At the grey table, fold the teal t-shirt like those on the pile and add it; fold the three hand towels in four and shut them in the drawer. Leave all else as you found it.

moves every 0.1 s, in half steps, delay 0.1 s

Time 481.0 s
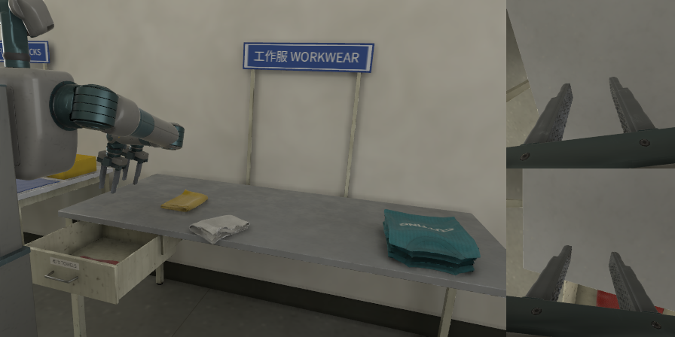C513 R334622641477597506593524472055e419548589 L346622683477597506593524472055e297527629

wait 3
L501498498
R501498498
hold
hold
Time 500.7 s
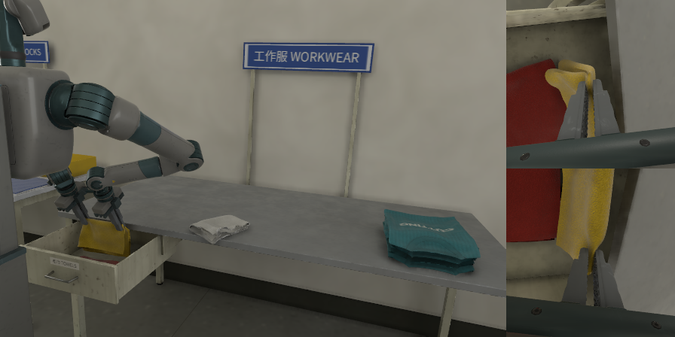C513 R369646586513588545525453585008e440564571 L328646598514588545526453584009e262558622

hold
hold
hold
hold
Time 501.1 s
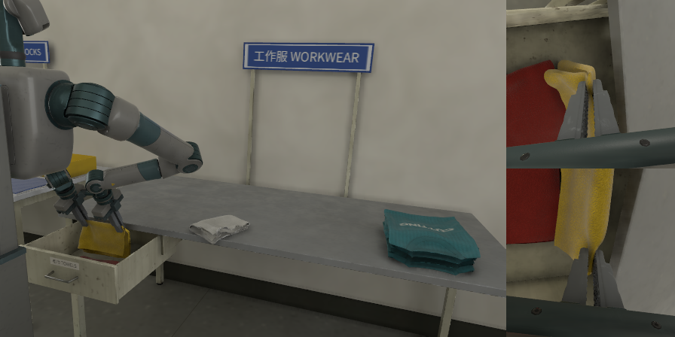C513 R369647586514588546525452584008e440565571 L328647598514588546525452584009e262559622

hold
hold
hold
hold
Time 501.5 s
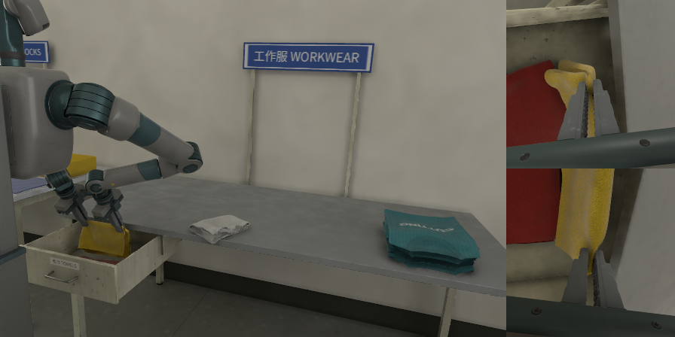C513 R369647586514588546525452584008e440565571 L328647598514588546526452584009e262559622

hold
R504504505504500499500 L502504506504500499500
R505512511506500498500 L503510511506500498500
R507518515510500497500 L505518515510500497500e495520491
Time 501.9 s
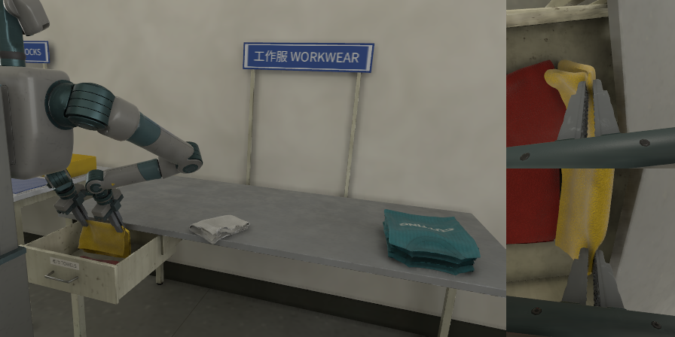C513 R369647586514588546525452584008e440565571 L328647599514588546525452584009e262559622

R507520515510500497500 L505520515510500497500e489530484
R502520508510500497500e488508502 L500520508510498497500e485538479
R499518496e483506507 L497518497e485536477
R493516477e476504511 L493516477e492538480
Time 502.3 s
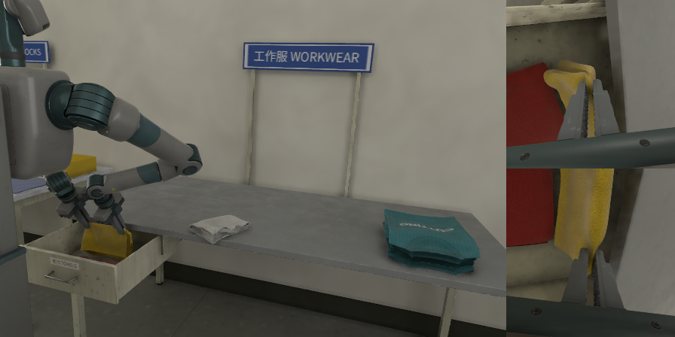C513 R370651589515585550524448582008e438567571 L329651601515585550524448582009e260564619

R490516461500500500500e474506512 L488516460502500499500
R487516450494500502500e479510506 L484516448496500501500
R485516444488500502500e487514498 L483516444490500503500
R485516442484500503500e493516492 L483518444485500505500
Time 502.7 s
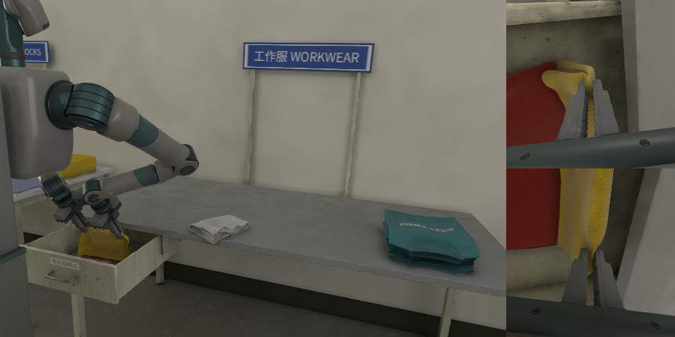C513 R369654584514585550524448582008e435568572 L328654596515585550524448582009e259569617

R482518441483500505500e497516490 L483518443483500507500
R482522441481500506500e500514492 L483520443481500508500
R485524442479500506500e503512491 L483522443479500506500
R485528444475500507500e505510488 L483528443477500507500
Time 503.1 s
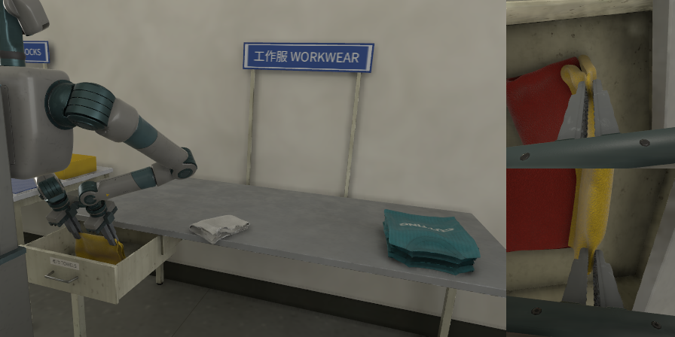C513 R366657574512590542525457586008e434571571 L325657587512590542526456586009e259572615

R483530444473500508500e509510487 L481532445475500507500
R484532448473500508500e509508489 L484534446473500508500
R487534450475500507500e509510489 L485534450473500508500
R488534453477500507500e507510489 L486534454475500507500
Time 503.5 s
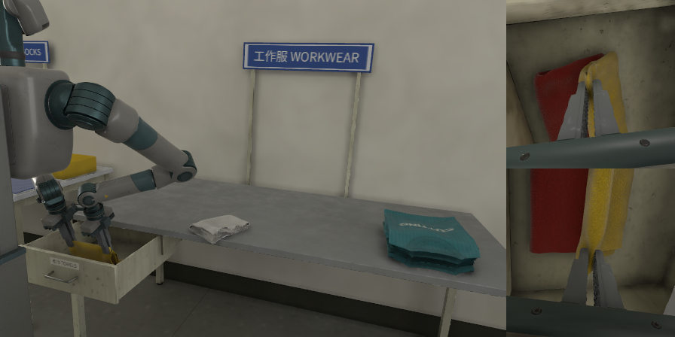C513 R363663564508596527527472592008e435574568 L322663576508596528527471592009e258574613

R489534457479500506500e507510488 L487534458479500506500
R488534462481500506500e505510490 L488532462481500506500
R490532466483500505500e503508491 L490532466483500505500
R493530471485500505500e503508491 L491530471485500505500
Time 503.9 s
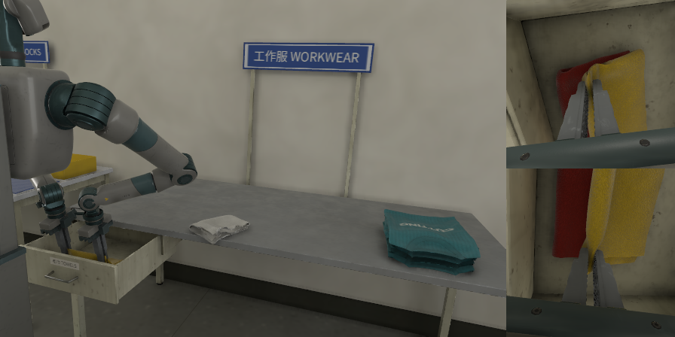C513 R361669557505599516528484595008e435576566 L320669570505599516528483594008e257576612

R494526475487500504500e504506493 L491526476487500504500
R496522478489500503500e502506493 L494522479489500503500
R495518485490500503500e503504495 L495518483490500503500
R497510489e501502498
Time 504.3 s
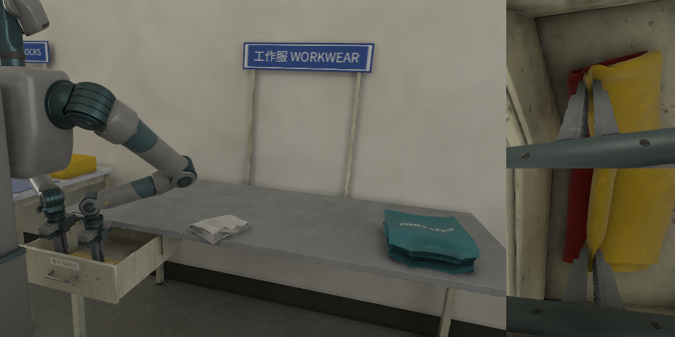C513 R360674553503600509528491596008e435578565 L319674566503600509529491595008e257577611

Re502500499
hold
R501500498 L498500499
hold
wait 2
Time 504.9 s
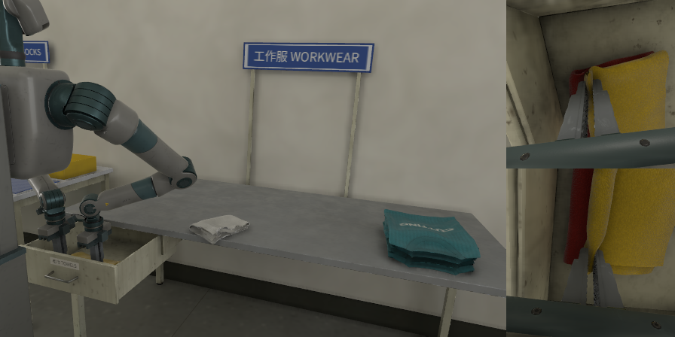C513 R359675553502600507528493596008e435578564 L318675565503600507529492595008e257577611

R499498498500502500522 L499498498499500502522
hold
R499498498
hold
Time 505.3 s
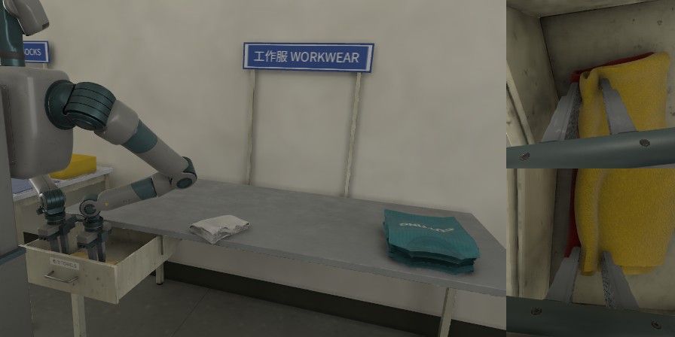C513 R359675553502600507529493595030e435578564 L318675565502600507529493595030e257577611

hold
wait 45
R499498498498500501504 L499498498500500500504
R498492492496500501500 L498492494496500501500
R497482489492500502500 L497482489492500502500
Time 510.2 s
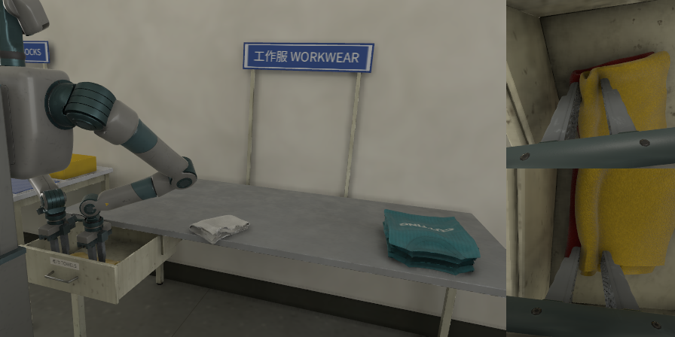C513 R359675553502600506529493596034e435578564 L318675565502600506529493596034e257577611

R495470485490500503500 L495470485490500503500
R495462485489500503500e509472516 L495462485490500503500
R498454488490500503500 L497454489490500503500
R500448492492500502500 L498448492492500502503
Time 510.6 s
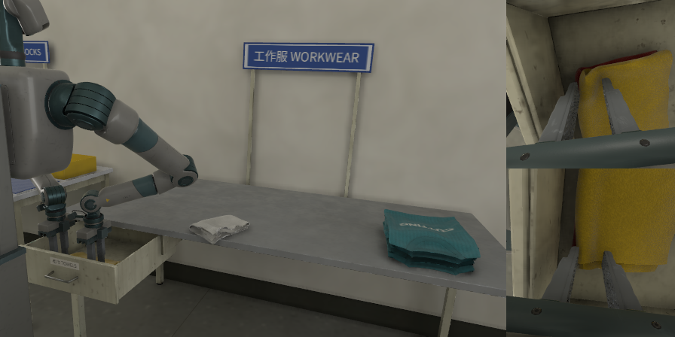C513 R359670550500600501529499596034e437574566 L318670563500600501529499596034e257573613

R501440498494500502503 L499440496492500502500
R500436500494498502504 L500436500
R502430508494498502500 L504430507494498502500
R507428515e514444527 L507428515496498501503
